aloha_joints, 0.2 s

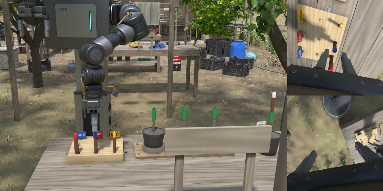R joints 146 15 -118 130 -47 34 -156, 370 -115 487, 0 0 -100, 0 100 0, 110. L joints 84 19 -112 68 -65 2 63, 605 219 146, 2 1 -100, 98 21 2, 36. Torso joints 889. Base. Camera 1736 555 588, -96 -12 -26, -13 99 0
[1.470, 0.327, -1.960, 1.183, -1.138, 0.042, 1.104, 0.33, 2.540, 0.269, -2.068, 2.260, -0.817, 0.600, -2.724, 1.00, 0.889, 0.000, 0.000, 0.000]

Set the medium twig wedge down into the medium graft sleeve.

[1.432, 0.312, -1.971, 1.133, -1.108, 0.038, 1.077, 0.33, 2.539, 0.268, -2.068, 2.258, -0.817, 0.601, -2.725, 1.00, 0.889, 0.000, 0.000, 0.000]
